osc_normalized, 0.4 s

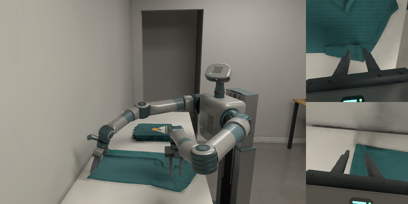R 856 -72 72, 33 -15 -93, -43 -90 0, 53. L 407 140 75, 0 0 -100, -95 30 0, 44. Base. Camera 864 1173 819, -29 -92 -27, -95 30 -1

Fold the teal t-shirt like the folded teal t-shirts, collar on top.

[0.071, -0.030, -0.228, -0.001, 0.004, 0.003, 0.18, -0.002, 0.002, -0.218, 0.000, 0.000, 0.010, 0.32, 0.000, 0.000, 0.000]
